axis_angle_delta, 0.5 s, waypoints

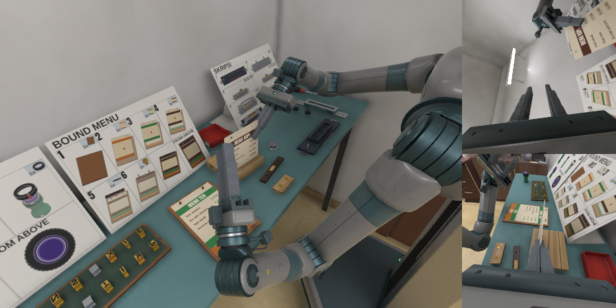R 522 190 982, 9 76 -65, 99 -14 -2, 0. L 430 433 1107, 60 -60 54, 61 -9 -79, 35. Base. Camera 124 747 1454, 53 -57 -63, -77 -64 -5

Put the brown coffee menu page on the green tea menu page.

right position: 0.1 0.0 3.1; rotation: 0.40 0.81 0.43 0.8; gripper: 0.1
left position: 0.0 0.0 0.0
